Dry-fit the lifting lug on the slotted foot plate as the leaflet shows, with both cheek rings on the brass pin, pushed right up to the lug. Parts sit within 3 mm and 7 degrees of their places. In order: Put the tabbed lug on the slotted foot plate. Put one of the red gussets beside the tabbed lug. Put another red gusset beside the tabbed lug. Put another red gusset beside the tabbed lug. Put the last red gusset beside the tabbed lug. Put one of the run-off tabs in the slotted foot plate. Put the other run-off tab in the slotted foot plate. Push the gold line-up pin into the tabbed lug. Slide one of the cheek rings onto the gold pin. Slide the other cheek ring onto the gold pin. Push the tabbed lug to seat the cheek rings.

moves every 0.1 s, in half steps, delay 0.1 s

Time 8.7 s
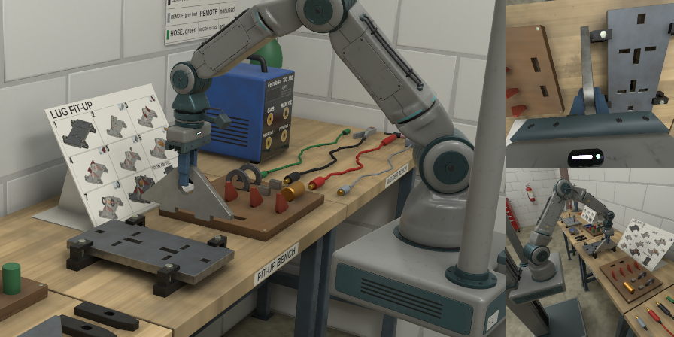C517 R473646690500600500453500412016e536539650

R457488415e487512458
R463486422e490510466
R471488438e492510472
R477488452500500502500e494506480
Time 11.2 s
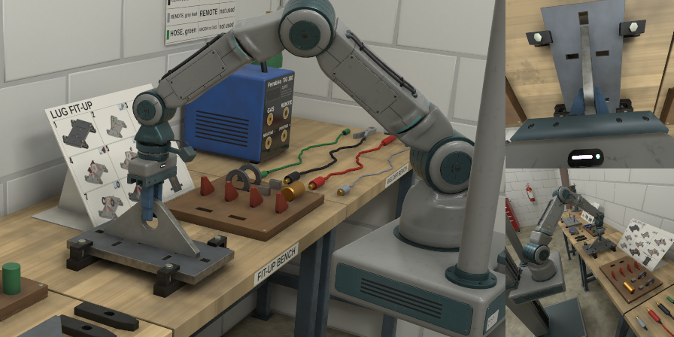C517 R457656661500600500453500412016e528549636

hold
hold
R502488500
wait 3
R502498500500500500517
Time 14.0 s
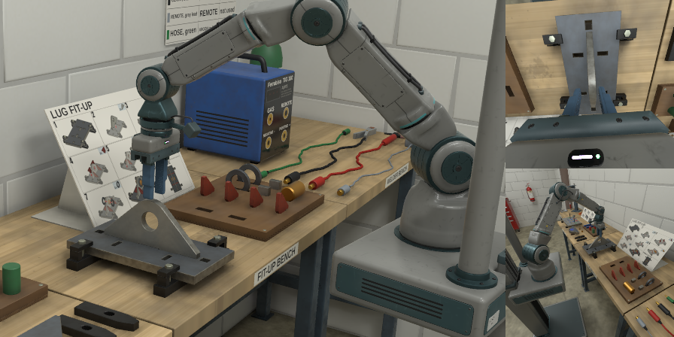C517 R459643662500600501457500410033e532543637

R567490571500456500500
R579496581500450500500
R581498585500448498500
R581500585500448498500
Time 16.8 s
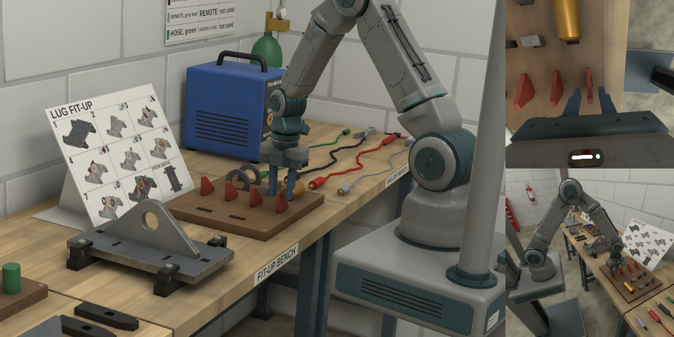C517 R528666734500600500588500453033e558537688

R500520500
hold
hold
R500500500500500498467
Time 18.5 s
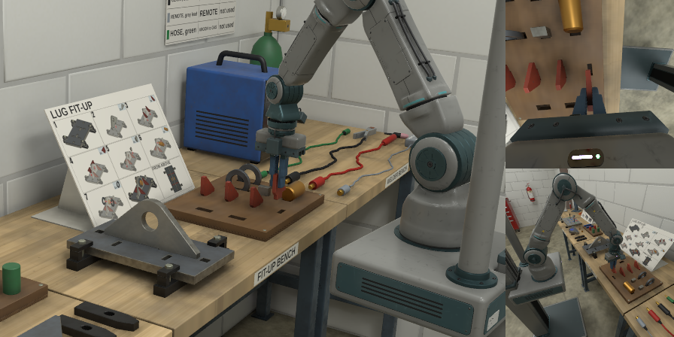C517 R525657730500600500588500453009e560531681

R433498407e471496450
R433500405e469498450
R433500405e471502452
R433498407
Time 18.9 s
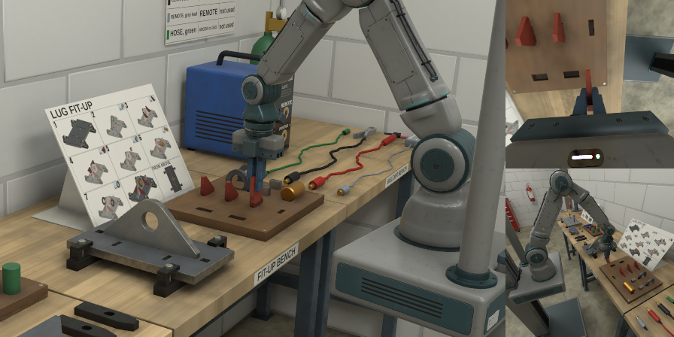C517 R511653711501600500588499453009e555530670

R433498407
R433498405
R433500405
R433500407
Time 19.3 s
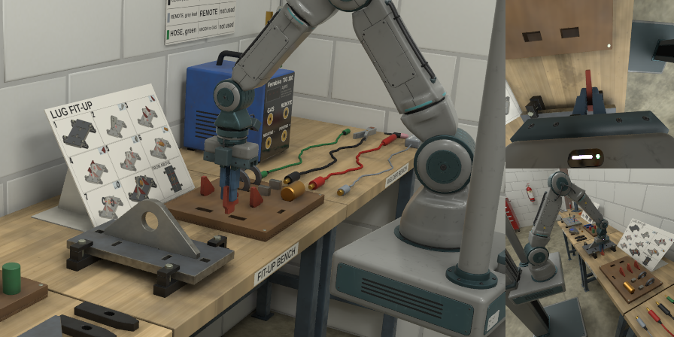C517 R494653688501600500588499453009e549531660

R435502409
R439506413
R449518429e466524462
R465528448
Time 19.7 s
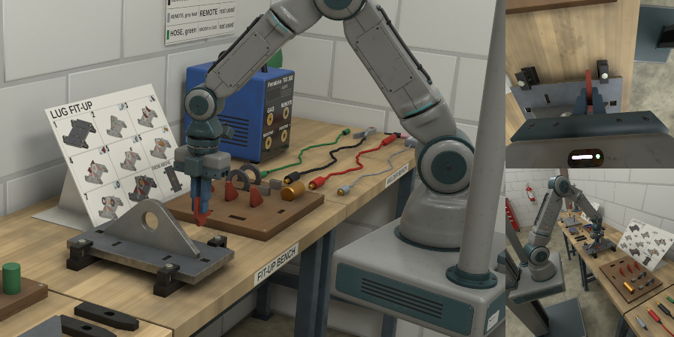C517 R480654668501600500588499453009e542535652

R482528470
R492522488
hold
R500502500
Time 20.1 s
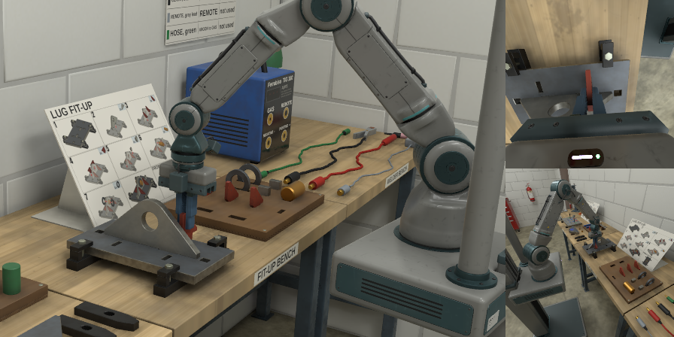C517 R475660660501600500588499453009e536539648

hold
hold
hold
R500502496
R498504492
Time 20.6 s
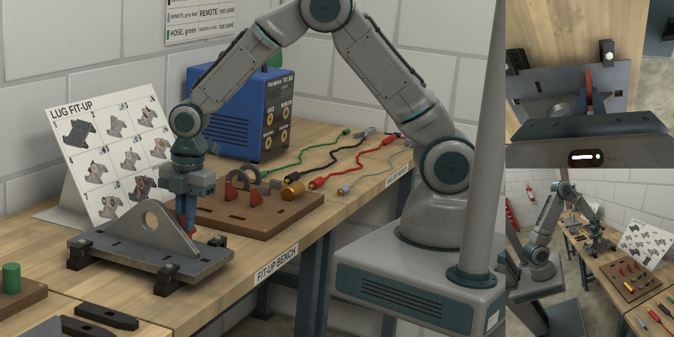C517 R474661660500600500588500453009e536540648

R498506492
R500508498
R500508500
R500508502
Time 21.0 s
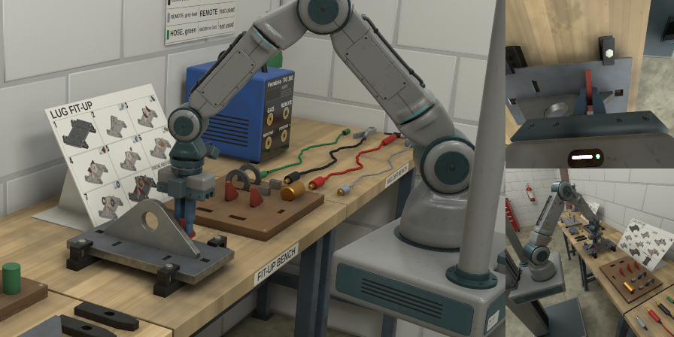C517 R474662659501600500588499453009e535540647

R500510500
R500510500
R500510500
R500510500
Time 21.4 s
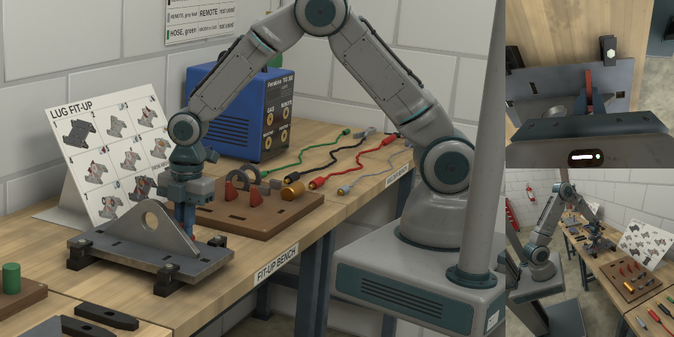C517 R474665659500600500588500453009e534542647

R502508502
hold
hold
R500500500500500500517
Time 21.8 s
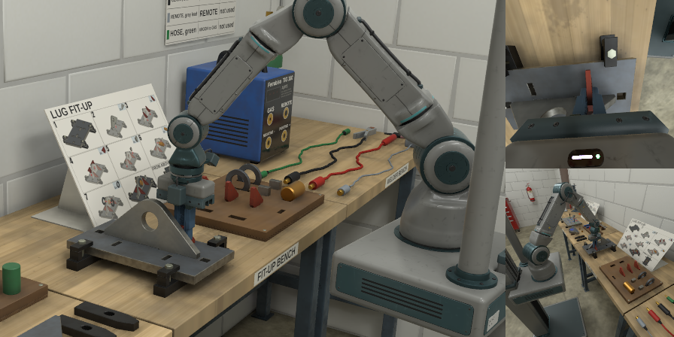C517 R474666659500600500588500453009e533542648

R500502500
hold
R500500500
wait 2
R502496502
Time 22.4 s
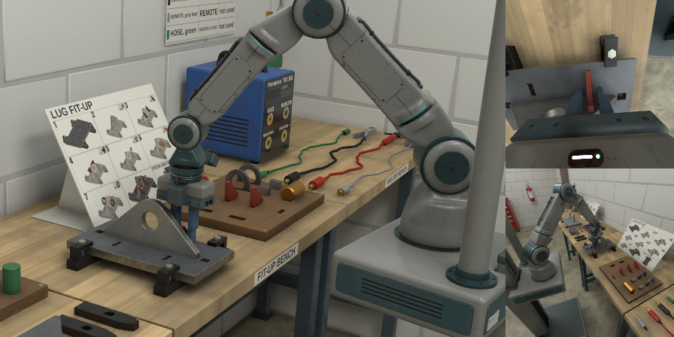C517 R474666659500600500588500453026e533542648

R504484506
R506470510
R510466518
R516466532
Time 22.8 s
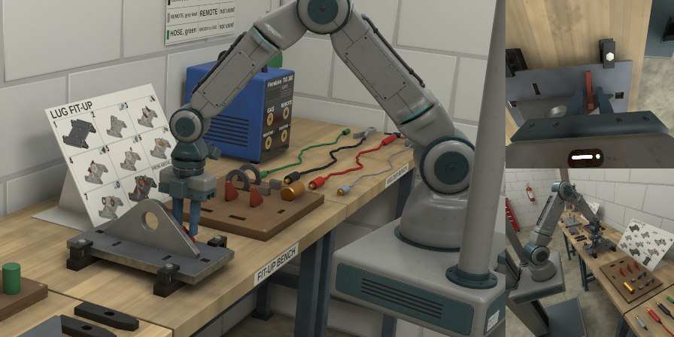C517 R475662661500600500588500453026e535540648

R529464558
R539460584500500500503
R545474601
R549490609e523488544
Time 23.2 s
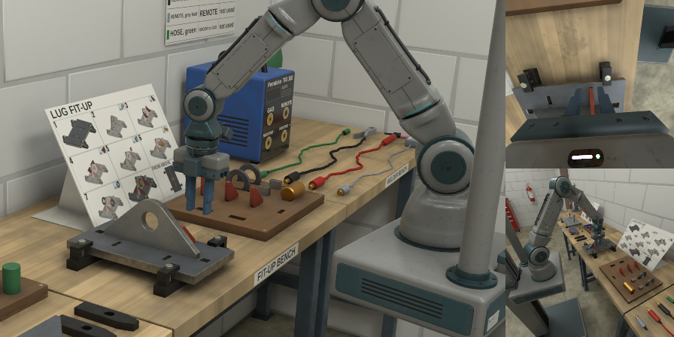C517 R482654675500600500588500453029e542535654

R549498611
R549500611
R549500613
R549500613500500500503
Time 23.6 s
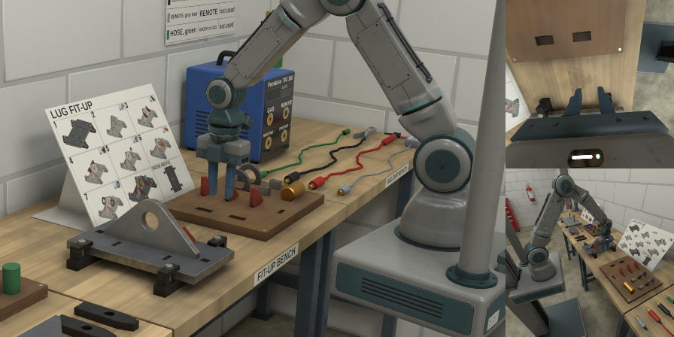C517 R493654699500600500588500453029e547533665

R549500613
R549500613
R547500611
R545502605e511518548
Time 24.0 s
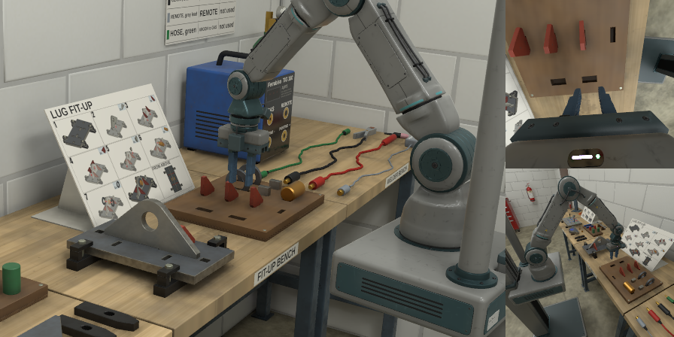C517 R504654724500600499588500453032e551535677

R539512590
R531520568
R518524540
R506522516
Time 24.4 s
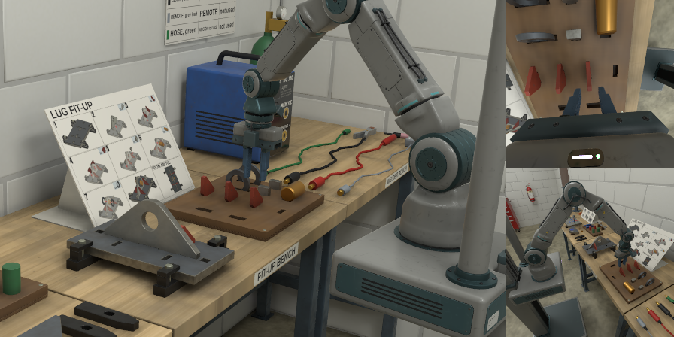C517 R512657742500600499588499453032e553540688

R500514502
hold
hold
hold
R500516498
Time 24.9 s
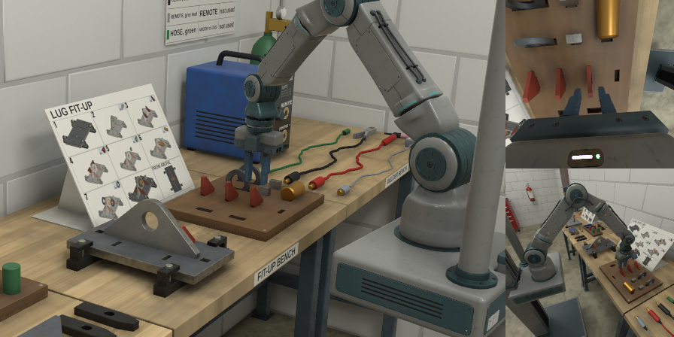C517 R512659743500600500588500453032e552541690

R500534498
R500542500
R500540500
R500530500
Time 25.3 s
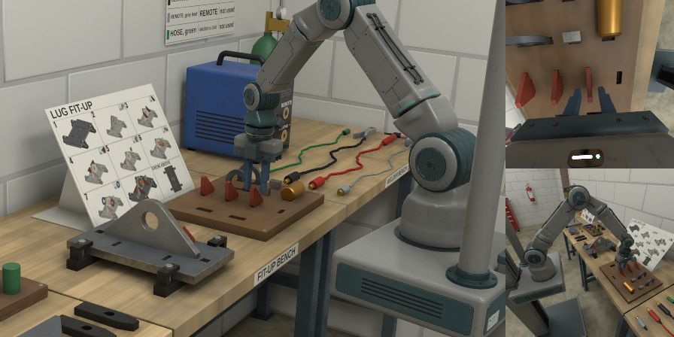C517 R512665742500600500588500453032e550544692

R500518500
R500508500
hold
R500500500
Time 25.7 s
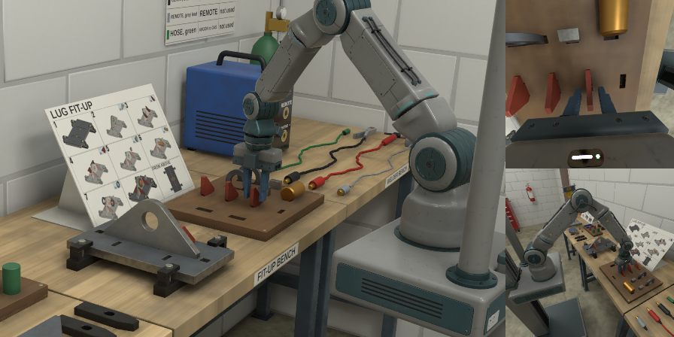C517 R512670742500600500588500453032e549547694

R500500500500500500468
hold
hold
hold
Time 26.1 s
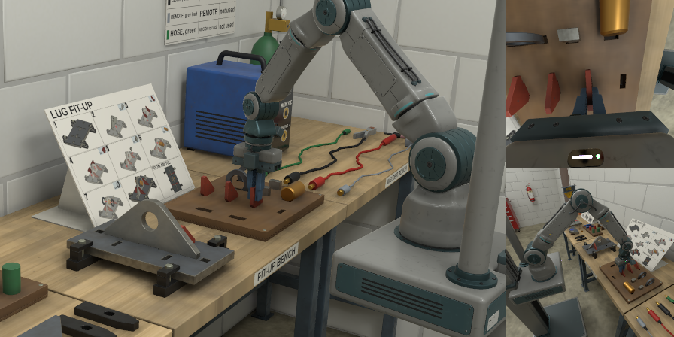C517 R512670742500600500588500453009e549547694

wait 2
R500482500
R500464500
R500454500
R494452494
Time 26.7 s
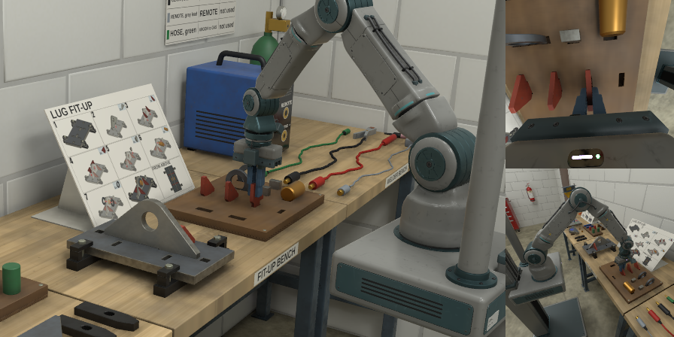C517 R512666742500600500588500453009e550545693

R474448474
R453446451
R433464429e477486446
R421486419
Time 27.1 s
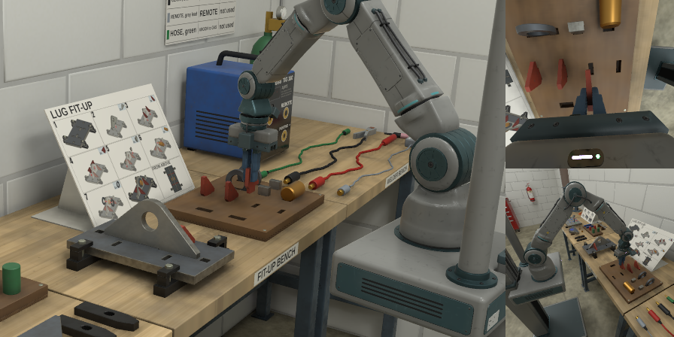C517 R507655737500600500588500453009e552539686

R417498415
R419498413
R419498413
R419500415
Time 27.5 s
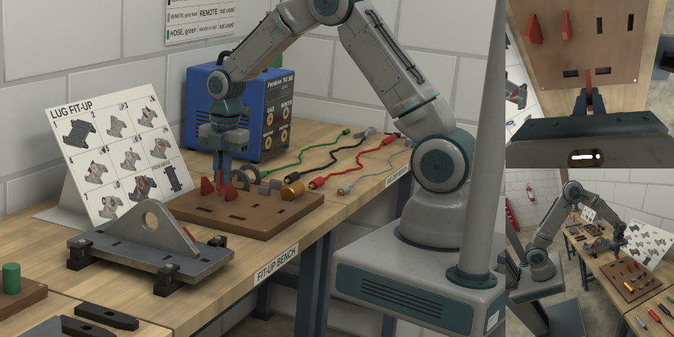C517 R489653719500600500588500453009e544540676

R417500415
R417500413e457522455
R417498413e457526453
R417500415
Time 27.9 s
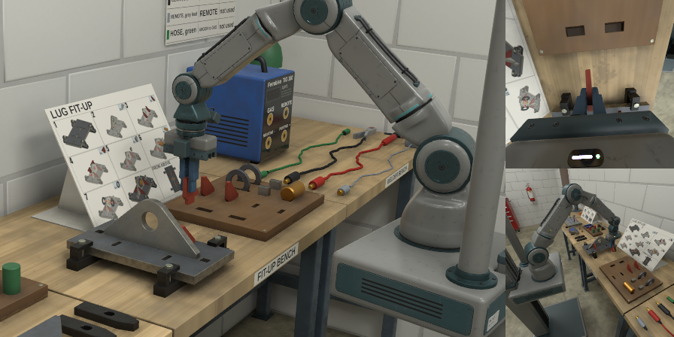C517 R471654700501600500588499453009e535544667

R421502417
R425506421
R439518435
R457530451
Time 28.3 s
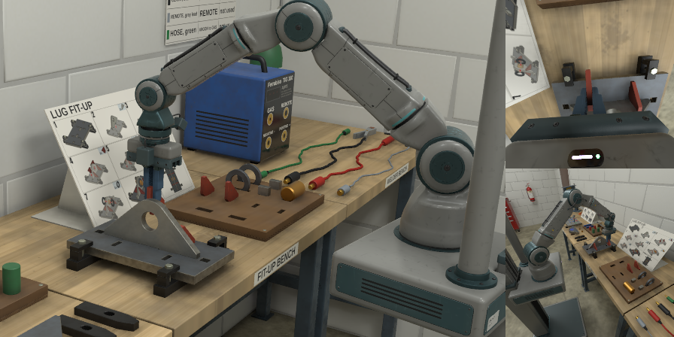C517 R455654684501600500588499453009e526552658

R478530472
R490522486
R498510496
hold
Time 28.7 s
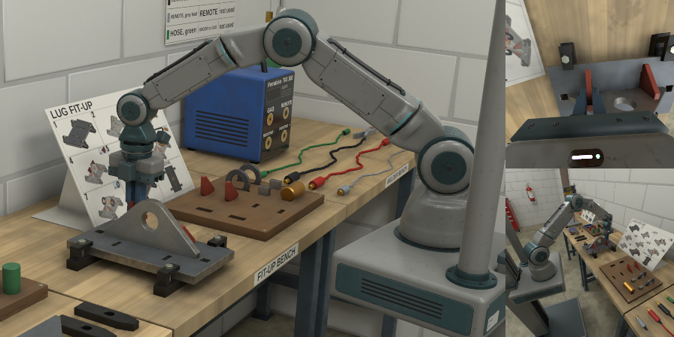C517 R447661674500600500588500453009e521558655

hold
hold
R500500500
R498502496
R498506494
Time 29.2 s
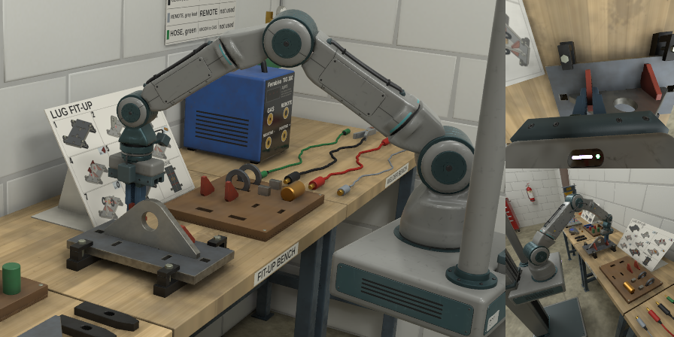C517 R447661674500600500588500453009e521558656

R500508496
R500508500
R500508500
R500508500
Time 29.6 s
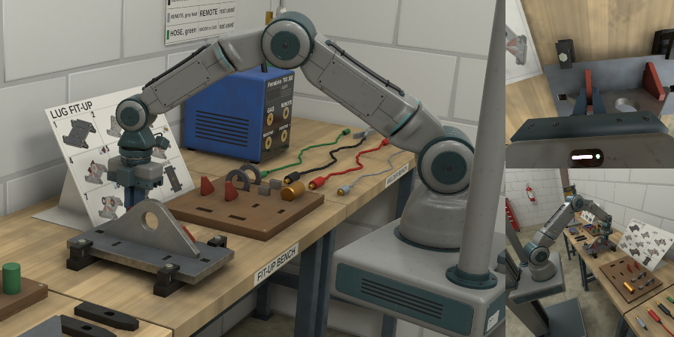C517 R447663673500600500588500453009e521559655

R502510500
R502510500
R500508502
R500506500
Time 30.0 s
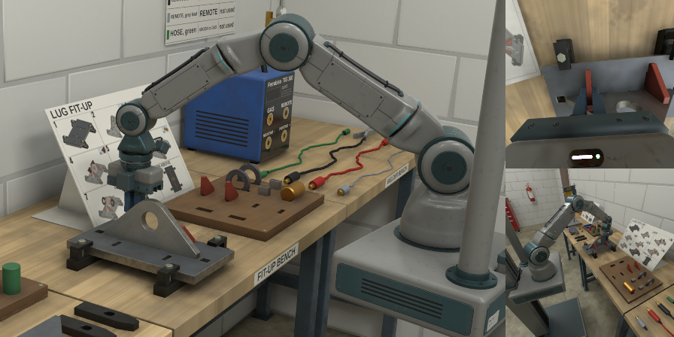C517 R447665673500600500588500453009e520560655

hold
R500500500
hold
hold
R500500500500500500517
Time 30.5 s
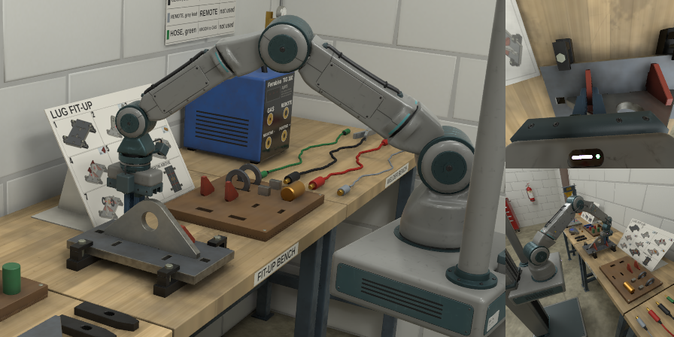C517 R447666673500600500588500453009e520561655

hold
hold
hold
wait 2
R504484506
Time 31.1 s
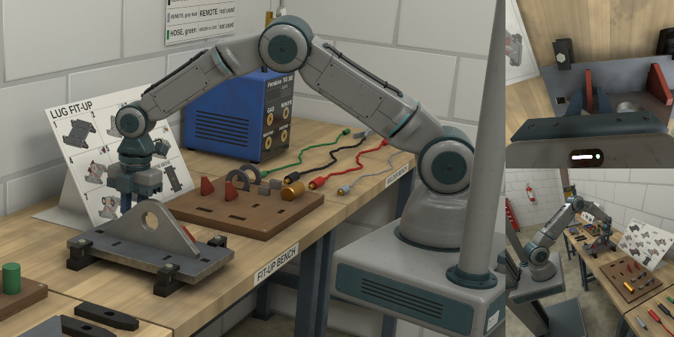C517 R447666673500600500588500453026e520561655

R508470512
R512462520
R516464530
R533464554e524468518
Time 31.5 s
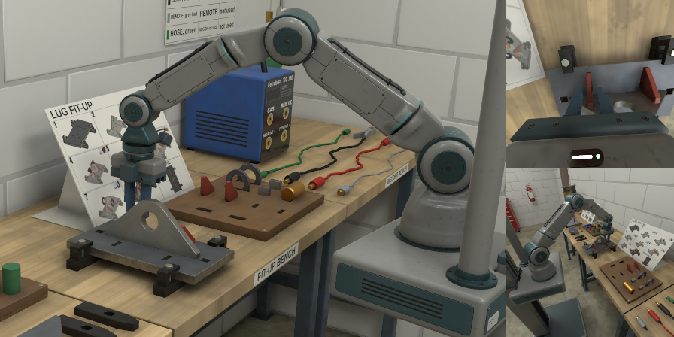C517 R448660677500600500588500453026e522557657

R547462579500500500503e532462530
R559472595e537466542
R565490603e535476548
R567498603
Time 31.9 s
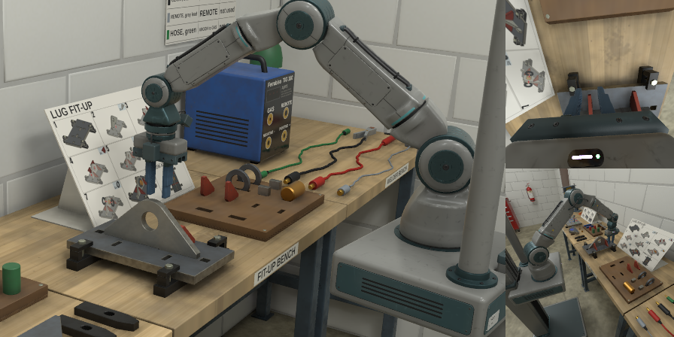C517 R459654694500600500588500453029e528550663

R567498603
R569500603
R567500603500500500503
R567500603
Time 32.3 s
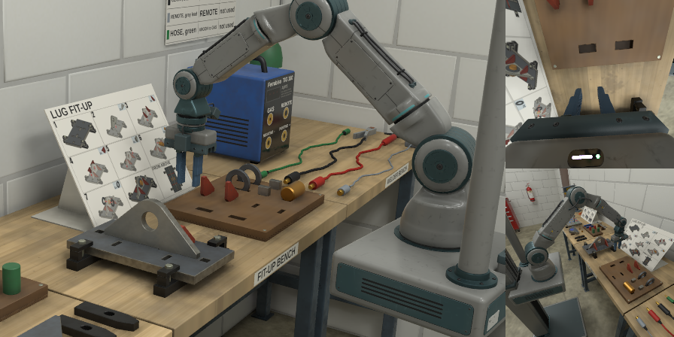C517 R473654714500600500588500453029e536547674

R567500603
R567500603e525506548
R563502599
R553512581
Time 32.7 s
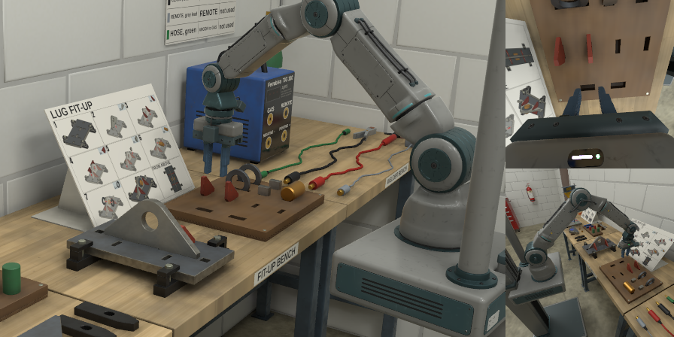C517 R489654739500600500588500453032e542547686

R543520563
R524526536
R508522514
R500514502
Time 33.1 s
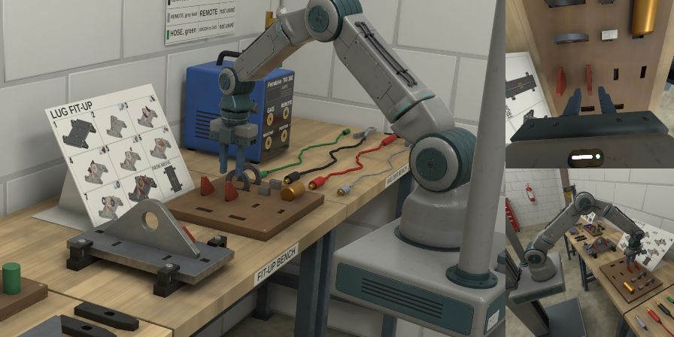C517 R497658751500600499588500453032e545550694

hold
hold
hold
R500516498
R500534498
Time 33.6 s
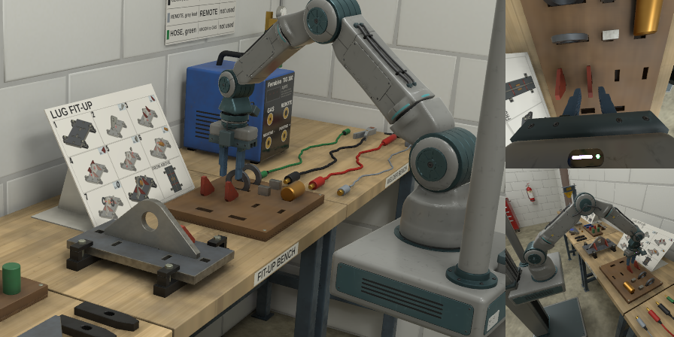C517 R497659751500600500588500453032e545551695

R500542500
R500540500
R500530500
R500520500
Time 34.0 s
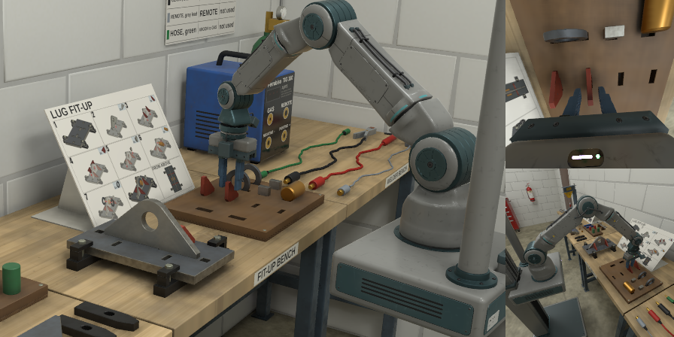C517 R497667750500600500588500453032e543555697

hold
hold
R500498500502500500468
R500500500
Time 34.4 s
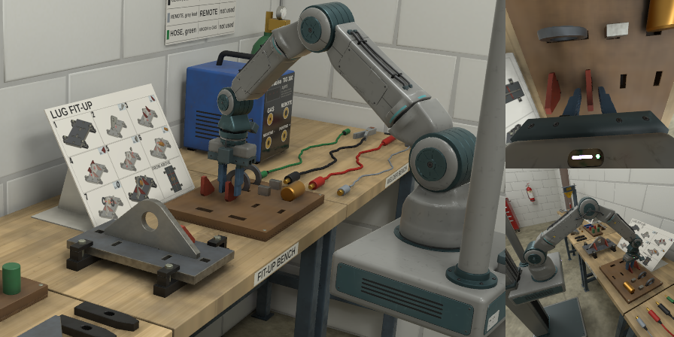C517 R497670750500600500588500453032e542557698

hold
hold
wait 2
R500482500
R500464500
